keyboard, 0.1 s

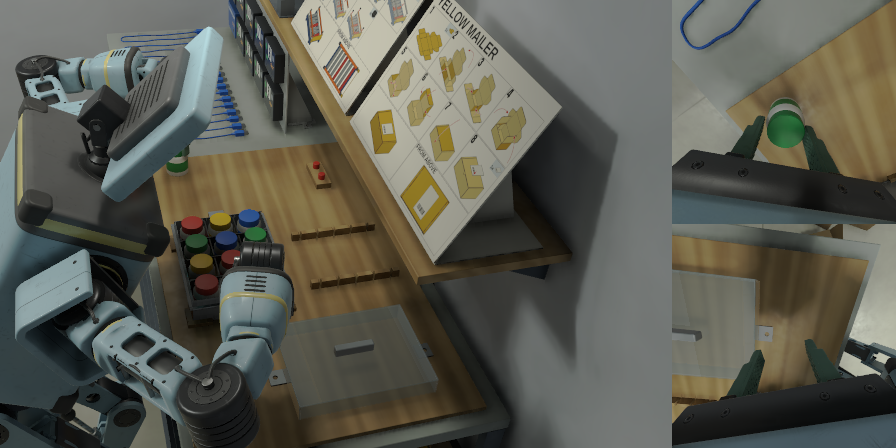R -56 1078 985, 0 100 1, -80 0 -59, 57. L -325 1122 1696, 1 100 1, 88 0 -47, 53. Base. Camera 1208, 5 62 78, 100 -8 0

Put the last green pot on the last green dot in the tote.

L> x13
